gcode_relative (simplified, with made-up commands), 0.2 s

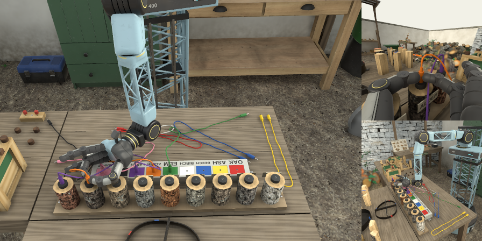R 763 -416 943, 60 -80 -2, -80 -60 0, 4, tips 0 -16 158, 30 103 172, 0 11 161, -30 103 172. Camera 1418 -291 1751, -70 19 -69, 28 96 -1

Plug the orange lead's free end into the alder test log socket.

G91 G1 X-0.4 Y0.3 Z0.5 A0.0 B0.0 C0.0 S21.4
M100 (thumb) 0.0 -10.1 3.7
M100 (index) 0.0 9.5 -6.8
M100 (middle) 0.0 16.2 5.5
M100 (ring) 0.0 7.5 -5.9
